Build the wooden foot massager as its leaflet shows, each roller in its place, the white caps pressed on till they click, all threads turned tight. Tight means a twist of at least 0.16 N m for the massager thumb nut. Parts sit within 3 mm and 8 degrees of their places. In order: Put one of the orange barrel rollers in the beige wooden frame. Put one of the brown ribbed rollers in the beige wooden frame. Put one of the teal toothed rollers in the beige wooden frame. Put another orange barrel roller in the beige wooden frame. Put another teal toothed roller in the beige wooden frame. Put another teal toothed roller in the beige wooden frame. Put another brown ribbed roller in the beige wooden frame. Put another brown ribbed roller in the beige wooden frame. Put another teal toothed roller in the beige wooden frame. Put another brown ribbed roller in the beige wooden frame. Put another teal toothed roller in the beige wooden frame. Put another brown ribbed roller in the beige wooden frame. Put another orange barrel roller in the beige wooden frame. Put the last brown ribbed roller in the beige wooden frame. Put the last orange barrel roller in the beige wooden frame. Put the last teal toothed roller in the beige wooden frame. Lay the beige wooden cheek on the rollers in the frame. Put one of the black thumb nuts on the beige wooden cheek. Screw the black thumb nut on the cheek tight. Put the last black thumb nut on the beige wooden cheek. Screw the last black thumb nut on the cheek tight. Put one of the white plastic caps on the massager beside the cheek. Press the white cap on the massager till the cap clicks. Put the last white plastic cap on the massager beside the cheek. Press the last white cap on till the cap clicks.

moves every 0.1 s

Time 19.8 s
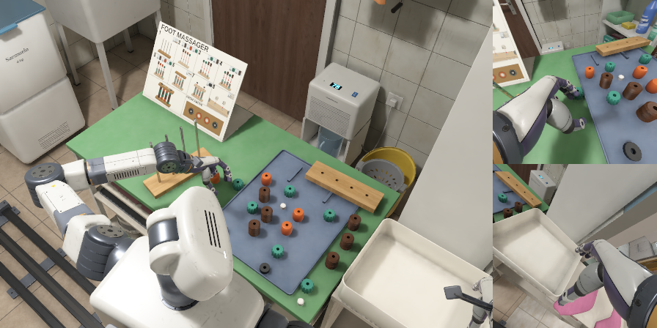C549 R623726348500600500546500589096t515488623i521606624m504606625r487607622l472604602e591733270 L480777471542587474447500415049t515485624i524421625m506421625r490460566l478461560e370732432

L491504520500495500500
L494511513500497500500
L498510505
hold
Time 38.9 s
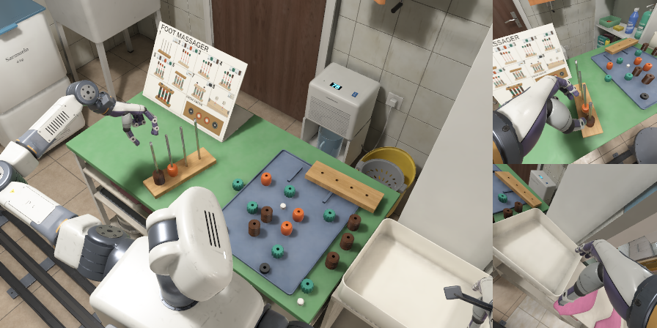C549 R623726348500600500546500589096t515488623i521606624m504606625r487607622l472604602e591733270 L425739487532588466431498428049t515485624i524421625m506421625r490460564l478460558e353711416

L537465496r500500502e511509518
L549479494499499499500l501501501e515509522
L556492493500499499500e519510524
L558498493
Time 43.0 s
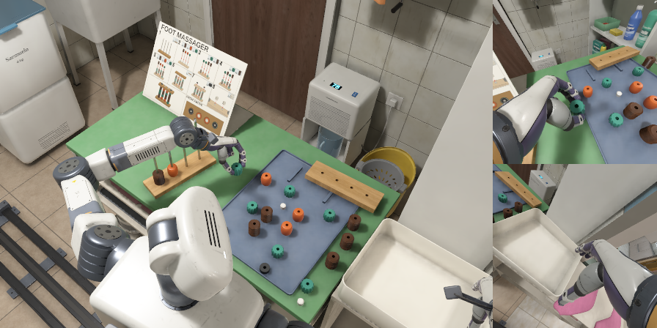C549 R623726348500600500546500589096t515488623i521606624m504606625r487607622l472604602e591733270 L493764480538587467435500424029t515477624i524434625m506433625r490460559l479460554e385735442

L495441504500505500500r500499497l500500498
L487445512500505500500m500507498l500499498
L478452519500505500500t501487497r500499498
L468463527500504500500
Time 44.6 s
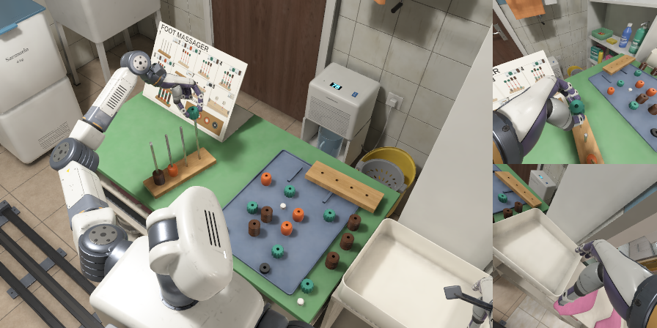C549 R623726348500600500546500589096t515488623i521606624m504606625r487607622l472604602e591733270 L459732507532587462424500435028t515477624i524434625m506433625r490457556l478458551e386722446

L502503500501500501500e497498498
L503506500502500501500
L503508499502500501500t500485497m500507498
L501510499
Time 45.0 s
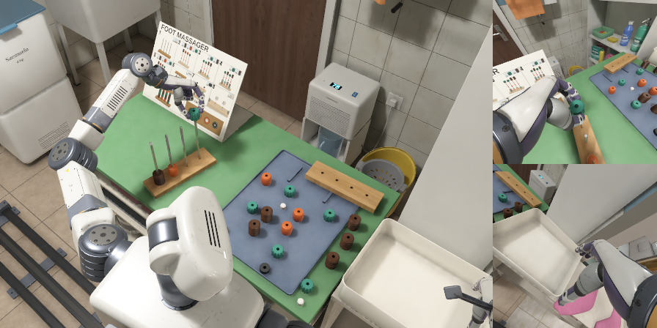C549 R623726348500600500546500589096t515488623i521606624m504606625r487607622l472604602e591733270 L460734507531588463424500435028t515477624i524434625m506433625r490457556l478458551e386722445

L500513500
L500518500
L500528500
L500539500
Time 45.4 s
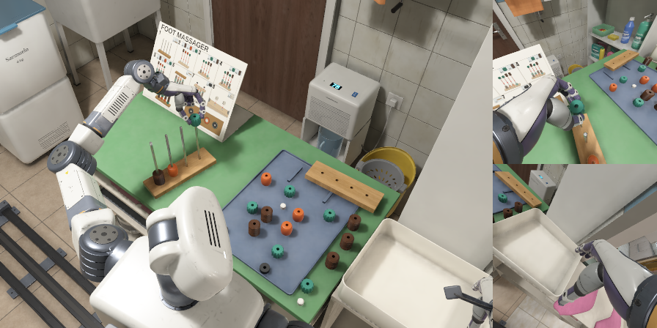C549 R623726348500600500546500589096t515488623i521606624m504606625r487607622l472604602e591733270 L460741507531588464424500435028t514477624i524434625m506433626r490457556l478458551e384725444

L500548501
L500552500
L500553500
L500552500e499516495
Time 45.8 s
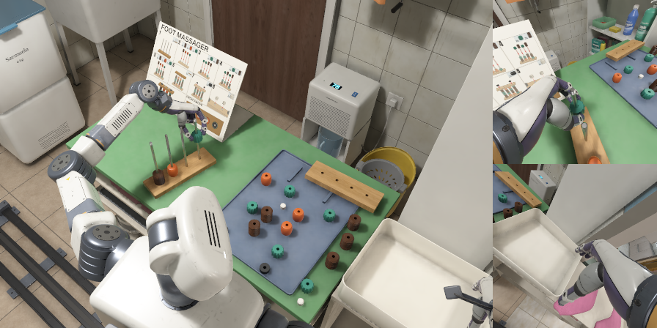C549 R623726348500600500546500589096t515488623i521606624m504606625r487607622l472604602e591733270 L460760507531588463424500435028t514477624i524434625m506433626r490457556l478458551e383732442

L500551500e501515496
L500547500e502514496
L500537500
L500525500
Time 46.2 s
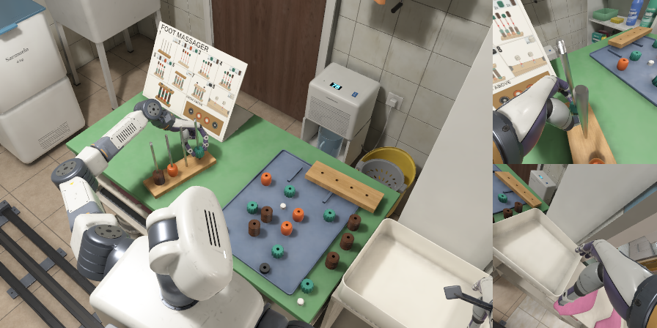C549 R623726348500600500546500589096t515488623i521606624m504606625r487607622l472604602e591733270 L460779507531588463424500435028t514477624i524434625m506433626r490457556l478458551e384738440

L500512500
hold
hold
hold
L500501500t501493499i500503500m500504499
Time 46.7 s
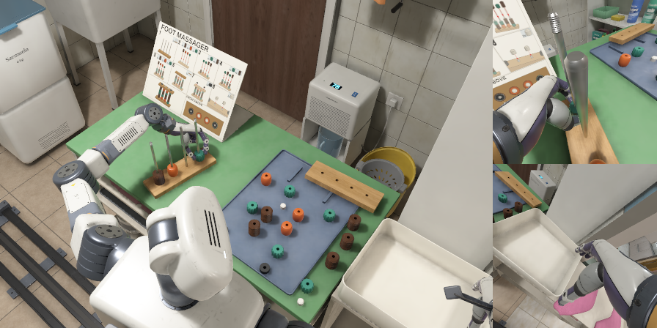C549 R623726348500600500546500589096t515488623i521606624m504606625r487607622l472604602e591733270 L460782507531588464424500435028t514477624i524434625m506432626r490457556l478458551e384739440

Lt499500500i500501500m500501500
L500500500t500502500i500498500m500498500
L499497501t500504500i500496500m500496500
L496491505t500509500i500487500m500488500r500501502l500501501
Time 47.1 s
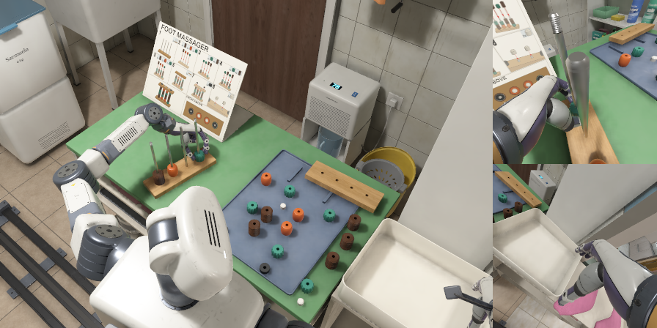C549 R623726348500600500546500589096t515488623i521606624m504606625r487607622l472604602e591733270 L460781507531588464424500435035t514480625i524431626m506429626r490457556l478458551e384739440

L491483510t501508500r501503503l501502505
L487473515t501504500m500493500r500501505l500501503
L486464517r500501503l501502505
L490454513r500499505l500501504
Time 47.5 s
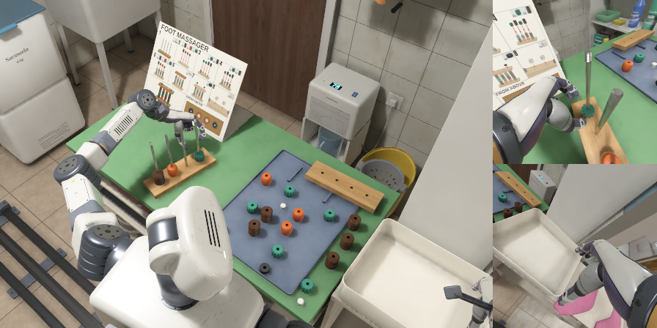C549 R623726348500600500546500589096t515488623i521606624m504606625r487607622l472604602e591733270 L455770513531588464424500435050t515486625i524421626m506420626r490459561l478460556e386735442

L495447507r500501505
L499442502r500501505
L500441500r500500502l501500502e502476507
L504442497499500500500r500500501e504475508
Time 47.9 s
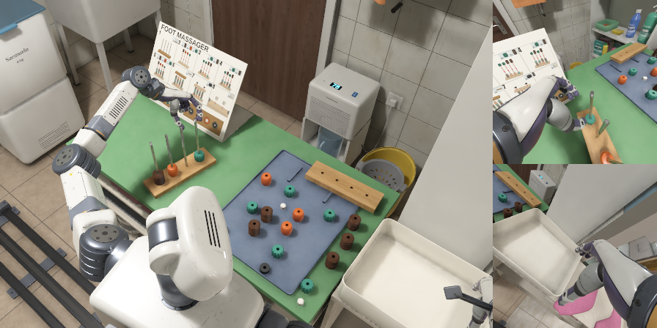C549 R623726348500600500546500589096t515488623i521606624m504606625r487607622l472604602e591733270 L454748514531588464424500435050t515486625i524421626m506420626r490460566l479461559e387727445

L510445495
L525455488
L538468482
L548483477
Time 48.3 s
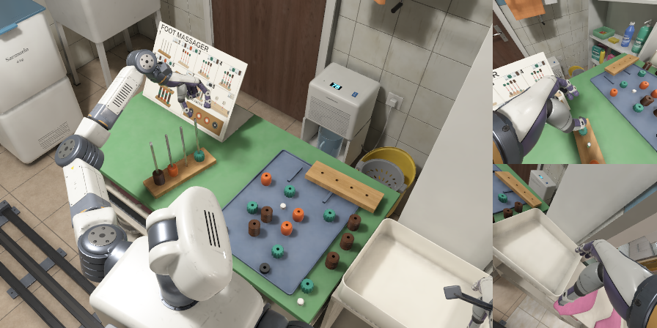C549 R623726348500600500546500589096t515488623i521606624m504606625r487607622l472604602e591733270 L465732509531588463424500435050t515486625i524421626m506420626r490460566l479461560e390721448

L551494475
L553502474499501499500
L553506474e515504505
L550514476
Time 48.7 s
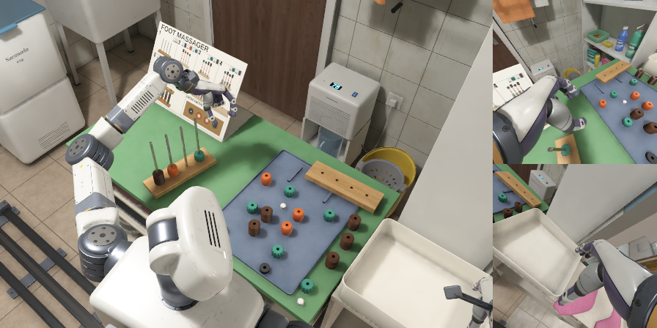C549 R623726348500600500546500589096t515488623i521606624m504606625r487607622l472604602e591733270 L485732499531587462424500436050t515486625i524421626m506420626r490460566l479461560e396723450

L547523477
L541535480
L536542483
L531547485
